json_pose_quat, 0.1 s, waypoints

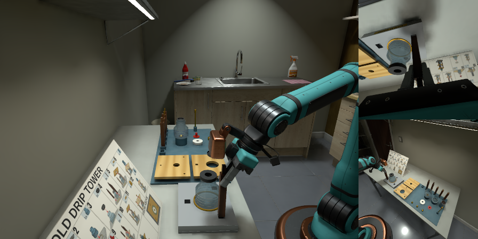R 578 338 168, 49 10 -87, -21 98 0, 19. Camera 586 912 562, 20 -92 -33, -98 -21 -2
{"arm": {"position": [0.578, 0.338, 0.168], "rotation": [0.257, -0.102, 0.961, 0.026], "gripper": 0.019}}

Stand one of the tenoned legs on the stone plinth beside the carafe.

{"arm": {"position": [0.579, 0.338, 0.163], "rotation": [0.255, -0.105, 0.961, 0.029], "gripper": 0.011}}
